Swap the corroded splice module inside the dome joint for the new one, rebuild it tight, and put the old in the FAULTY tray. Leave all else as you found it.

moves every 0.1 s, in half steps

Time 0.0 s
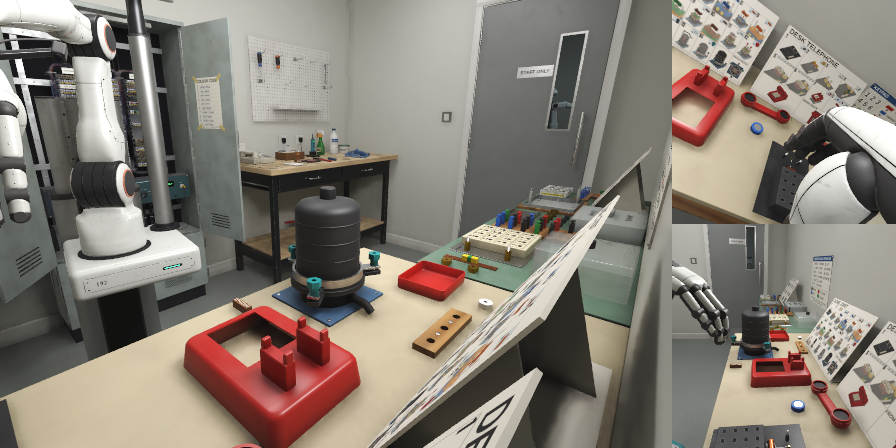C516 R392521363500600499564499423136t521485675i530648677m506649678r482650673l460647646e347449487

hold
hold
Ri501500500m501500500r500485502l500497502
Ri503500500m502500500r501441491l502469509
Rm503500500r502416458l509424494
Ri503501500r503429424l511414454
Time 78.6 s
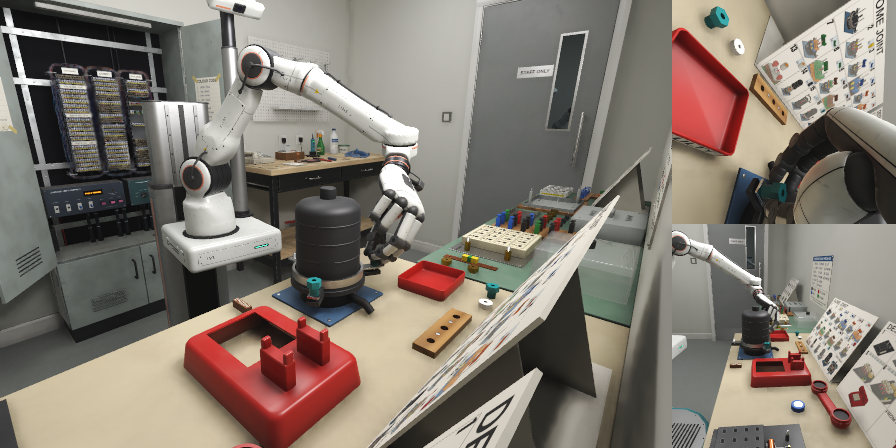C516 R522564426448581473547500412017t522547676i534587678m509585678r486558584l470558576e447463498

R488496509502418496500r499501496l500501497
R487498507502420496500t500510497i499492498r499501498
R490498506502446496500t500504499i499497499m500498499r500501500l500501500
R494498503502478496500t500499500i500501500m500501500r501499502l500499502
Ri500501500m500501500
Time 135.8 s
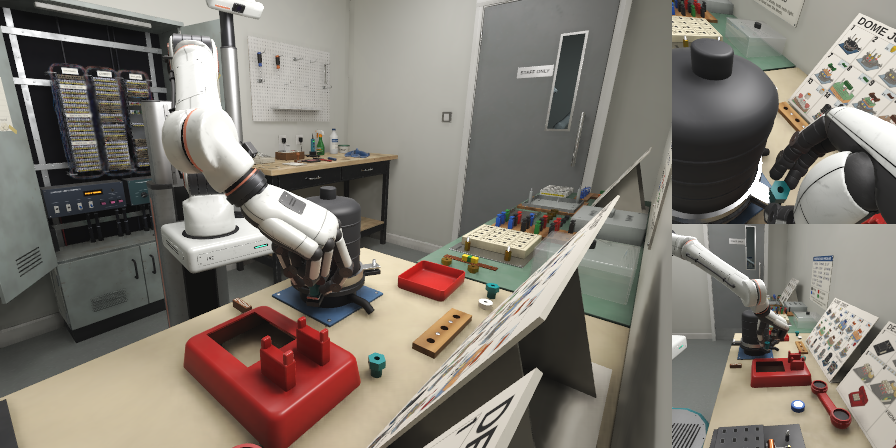C516 R489564391506596526597501475028t520543676i534593679m509592678r486558584l469558576e419465464

R492498507497590501500t501504500i500492499m500495500r500499510l501497508
R493498508496578500500
R494498506496570500500i500493499m500495500
R495498504497560501500t500503501i499500500m500500499
R495496504497536501500t501502499i499498499m500497498r499500500
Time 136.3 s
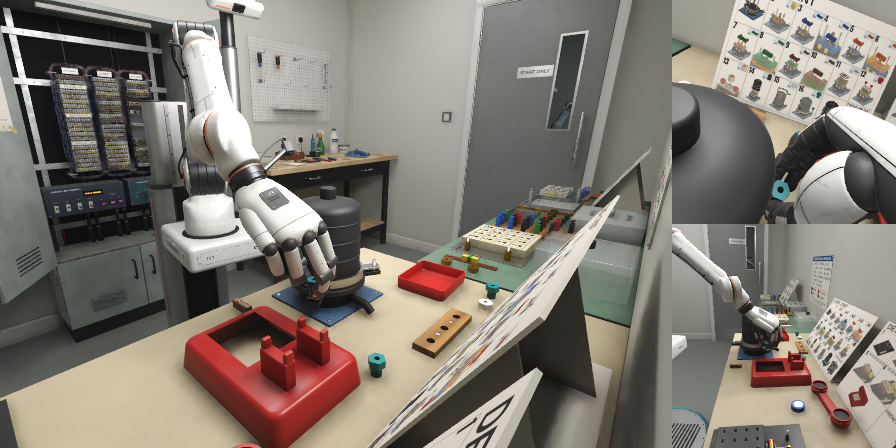C516 R489564391521596517562501422020t521547677i534587678m509589678r486557594l470555584e413454484

Rt501507498i499495499m499495498r500500496l500501497
R497498501t501512496i499491498m499492498l501500496
R497498501500492500500t501511496m500494498r500500496l501501496
R498498499500468500500t501512496i498491497r500500496l501501496
R501498498500446500500r500500496
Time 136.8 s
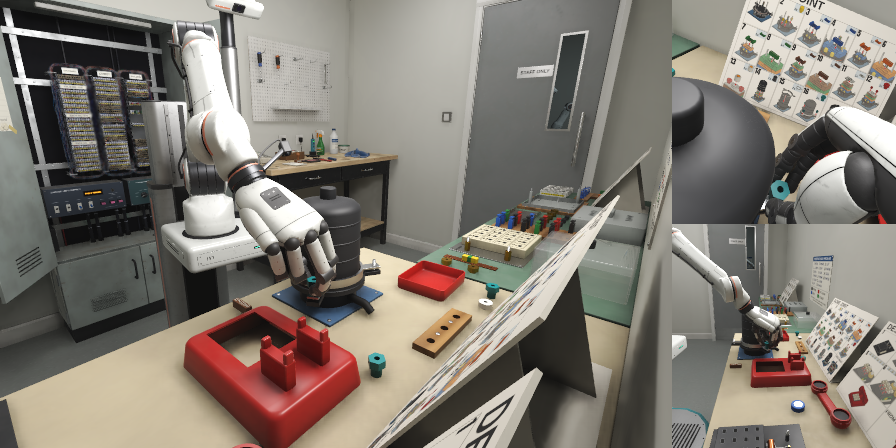C516 R489564391519597518569500427016t522549676i534586679m509586677r486557589l470556580e414454483

R501496498501434498500r500501496l500501497
R502496496501424498500r500501496l500501497
R504496497501414498500
R504496497503410499500r499501496l500501497
R504496500504410497500
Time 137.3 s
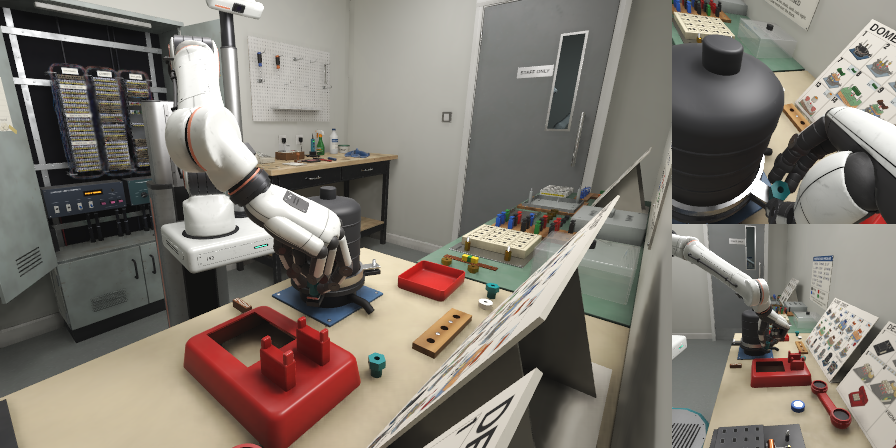C516 R489564391499597524600501501016t521549676i534586678m509586677r486558582l469558574e420466463

R504496500504414497500t501509498i499493498m500496499
R502496501504446500500t500503499i499498499m500499499r500500501l500500501
R499498502504478502500t500499500i500501500m500501500r501500502l500499502
Rt500499500i500501500
Rt500498500i500501500m500502500
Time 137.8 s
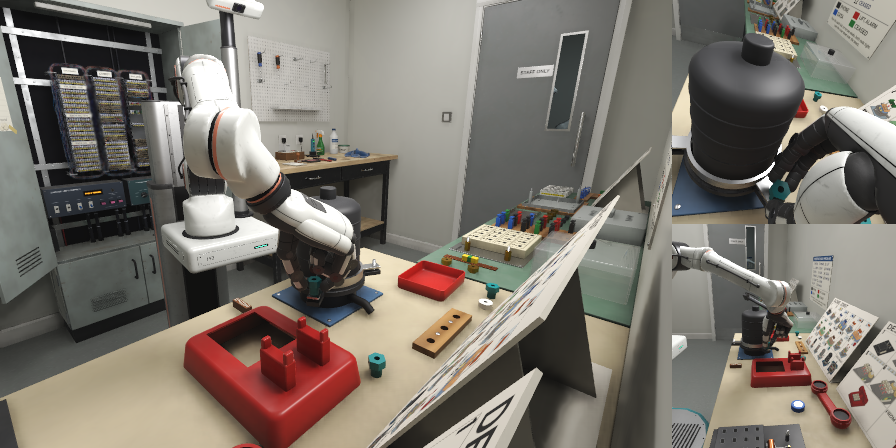C516 R489564390491597524594500534019t521547676i534588678m509588677r487558583l469558575e426478452

R499498502t500497500i500502500m500502500l501500500
Rt500497500i500503500m500503500
Rm500503500
hold
Rt500499500i500502500m500501500r499499503l500499502
